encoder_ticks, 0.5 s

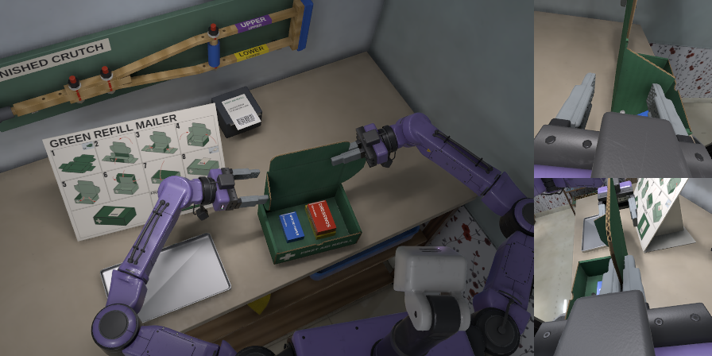R joints 96 45 87 83 5 -69 -60, 557 -46 1019, -9 96 -26, 100 10 0, 6. L joints 82 67 98 98 -4 -64 -62, 530 153 970, 9 -96 -26, -100 -10 0, 67. Torso joints 625. Base. Camera -110 333 2110, 50 -15 -85, -19 -98 7
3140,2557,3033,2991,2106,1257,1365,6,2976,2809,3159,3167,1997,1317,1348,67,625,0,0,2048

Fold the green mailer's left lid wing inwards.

3140,2558,3032,2995,2103,1264,1363,0,2982,2762,3151,3171,1960,1378,1353,67,625,0,0,2048
